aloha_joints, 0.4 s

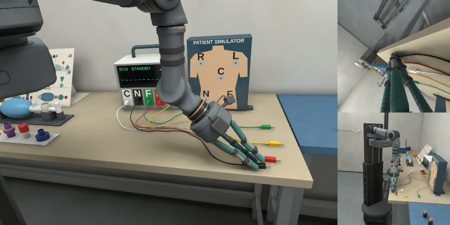R joints 74 -84 88 94 68 -55 107, 567 -244 22, 52 -50 -69, -50 48 -72, 15. Torso joints 908. Base. Camera 128 -581 432, 43 79 -43, 86 -51 -8
[1.291, -1.467, 1.534, 1.640, 1.178, -0.960, 1.859, 0.12, 0.908, 0.000, 0.000, 0.000]

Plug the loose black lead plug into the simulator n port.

[1.387, -1.546, 1.401, 1.781, 1.005, -0.961, 1.867, 0.00, 0.908, 0.000, 0.000, 0.000]
